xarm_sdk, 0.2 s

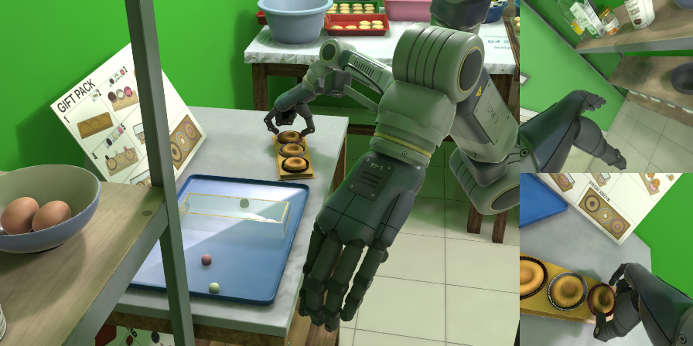R 229 -608 25, 0 0 -100, 79 -62 0, 35, tips 15 12 111, 15 81 111, 6 43 70, -10 41 61, -22 40 55. L 593 207 303, 0 0 -100, -94 -34 0, 96, tips 15 12 123, 21 -106 124, 4 -106 125, -13 -107 122, -28 -104 102. Base. Camera 881 632 726, -36 -79 -50, -90 43 -4
right.set_servo_cartesian([228.7, -608.4, 24.6, -180.0, -0.1, 51.8])
right.set_gripper_position(307)
right.move_thumb(15.3, 12.4, 110.5)
right.move_index(15.2, 81.2, 111.1)
right.move_middle(6.2, 42.9, 69.9)
right.move_ring(-9.8, 41.1, 61.1)
right.move_little(-21.7, 40.0, 55.3)
left.set_servo_cartesian([593.1, 207.2, 302.8, 179.9, 0.2, -70.2])
left.set_gripper_position(850)
left.move_thumb(15.1, 12.0, 123.1)
left.move_index(21.1, -105.7, 124.2)
left.move_middle(4.0, -106.2, 125.3)
left.move_ring(-12.5, -106.9, 121.5)
left.move_little(-28.1, -104.4, 102.2)
base.move(0.0, 0.0, 0.0)

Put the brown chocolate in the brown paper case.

right.set_servo_cartesian([242.4, -595.8, 48.4, -180.1, -0.1, 51.8])
right.set_gripper_position(236)
right.move_thumb(16.8, 20.9, 106.5)
right.move_index(16.7, 72.7, 107.6)
right.move_middle(6.3, 43.5, 73.1)
right.move_ring(-9.8, 40.3, 65.9)
right.move_little(-21.2, 38.9, 59.7)
left.set_servo_cartesian([593.0, 207.4, 302.8, 179.9, 0.2, -70.2])
base.move(0.1, 0.0, 0.0)
